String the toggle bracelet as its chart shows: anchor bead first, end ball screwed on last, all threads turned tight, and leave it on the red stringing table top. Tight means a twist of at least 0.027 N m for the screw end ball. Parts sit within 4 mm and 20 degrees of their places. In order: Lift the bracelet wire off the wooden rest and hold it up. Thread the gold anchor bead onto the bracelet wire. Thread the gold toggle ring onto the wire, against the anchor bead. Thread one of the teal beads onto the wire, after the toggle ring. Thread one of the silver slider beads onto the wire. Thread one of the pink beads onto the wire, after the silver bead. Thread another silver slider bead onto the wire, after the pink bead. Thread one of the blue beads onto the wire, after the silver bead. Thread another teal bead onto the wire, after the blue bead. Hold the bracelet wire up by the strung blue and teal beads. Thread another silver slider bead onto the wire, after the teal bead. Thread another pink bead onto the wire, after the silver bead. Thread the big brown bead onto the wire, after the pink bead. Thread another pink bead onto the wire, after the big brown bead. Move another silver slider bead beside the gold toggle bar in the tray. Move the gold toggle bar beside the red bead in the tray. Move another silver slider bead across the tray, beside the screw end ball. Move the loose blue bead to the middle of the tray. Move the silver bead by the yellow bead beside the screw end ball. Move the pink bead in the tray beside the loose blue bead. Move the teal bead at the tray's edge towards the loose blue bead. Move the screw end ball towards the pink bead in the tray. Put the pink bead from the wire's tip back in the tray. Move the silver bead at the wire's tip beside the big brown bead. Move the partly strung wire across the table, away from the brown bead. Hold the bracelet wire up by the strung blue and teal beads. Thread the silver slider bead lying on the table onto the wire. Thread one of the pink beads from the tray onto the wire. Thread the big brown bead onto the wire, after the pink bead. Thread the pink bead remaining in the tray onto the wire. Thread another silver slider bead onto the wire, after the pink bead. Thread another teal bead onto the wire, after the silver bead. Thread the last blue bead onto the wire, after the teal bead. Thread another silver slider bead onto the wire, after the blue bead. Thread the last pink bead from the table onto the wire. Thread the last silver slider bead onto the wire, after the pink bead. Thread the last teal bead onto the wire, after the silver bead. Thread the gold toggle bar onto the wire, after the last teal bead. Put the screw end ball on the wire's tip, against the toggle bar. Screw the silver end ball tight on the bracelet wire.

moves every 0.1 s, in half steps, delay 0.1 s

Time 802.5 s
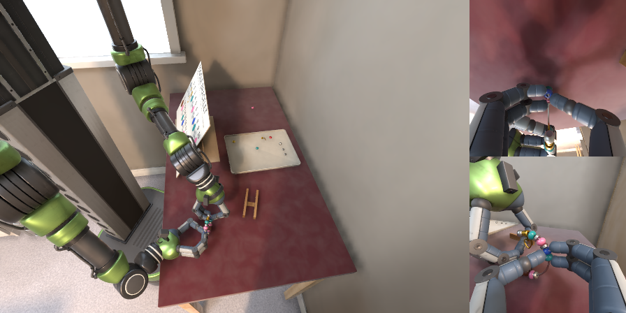C550 R481668312596496529528481406005t500489628i512511630m488511630e393596307 L483676327497595470596495474003t500511629i512490631m488494629e419598416

Lt500501500i500499500m500499500
Lt500503500i500498500m500497500
Lt500504500i500496499m500496500
Lt500506500i500494500m500492501
Li500495500m500492501
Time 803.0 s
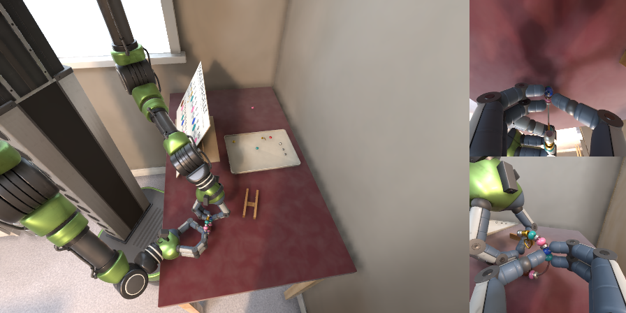C550 R481668312596496529528481406005t500489628i512511630m488511630e393596307 L483676327497595470596495474009t500515629i512487631m488491629e419598416

Lm500493501
hold
Li500499499
L498498501
L500494503
L500490503
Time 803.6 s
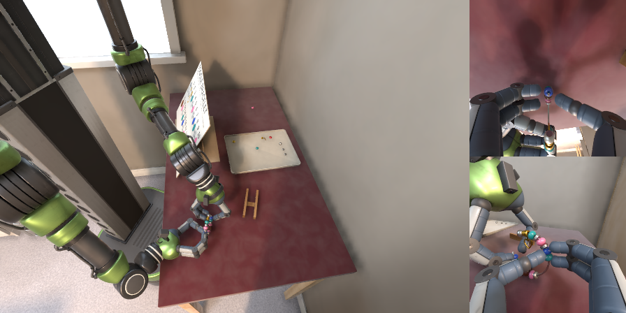C550 R481668312596496529528481406005t500489628i512511630m488511630e393596307 L483676327497595470596495474019t500518629i512482631m488483630e419598416

L499482506
L504472512503498500500
L518460522508488504500t500497499i500502500m500502500
L539450533513480507500t500499500i500500501m500500501
R498496501 L566442547518474509500t500498499i500502500m500502500
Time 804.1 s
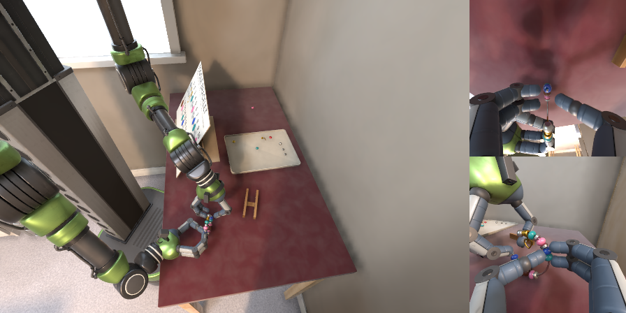C550 R481668312596496529528481406005t500489628i512511630m488511630e393596307 L483672329497596471597496475018t500518629i512482630m488483630e419598417

R498494501 L592438560519472511500t500500501i500501500m500501500
R498492501 L606438571519474508500
R498490501 L612444579518476506500
L615454582517478505500
L614464588517480505500
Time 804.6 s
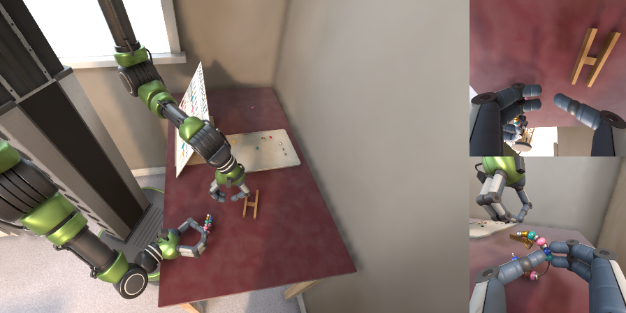C550 R481668312596496529528481406005t500489628i512511630m488511630e391596307 L500661340495598481600503492016t500517630i512484631m488484631e424597413

L615474592515480503500
L613482596514482502500
L610494602514482502500
R498500501 L607504604513484500500
R498502501 L603514610513484500500
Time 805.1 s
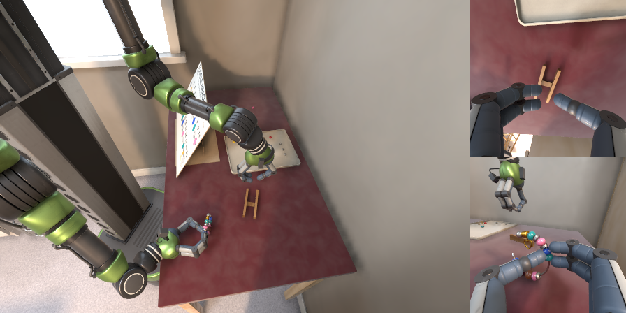C550 R481667312596496529528481406005t500489628i512511630m488511630e391597308 L522657357494599489600506505016t500517630i512484631m488484631e434595409

R498504501 L599524610513484497500
R498504501 L593534613512486498500
R498504501 L589542614510486497500
L584548615509488495500
R498502501 L580554613508488494500
